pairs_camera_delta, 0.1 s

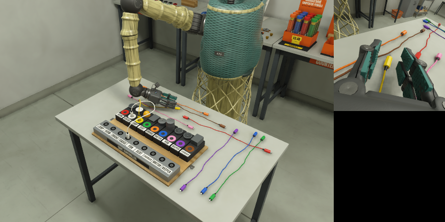R 36 -53 1703, 94 31 16, -7 60 -79, 42. Base. Camera 1034, -1 -80 -60

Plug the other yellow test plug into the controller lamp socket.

position x=+3 y=-1 z=-2 rotation rx=-0.4 ry=+7.9 rz=+2.8 | base forward=+0 left=+0 turn_left=+0.0
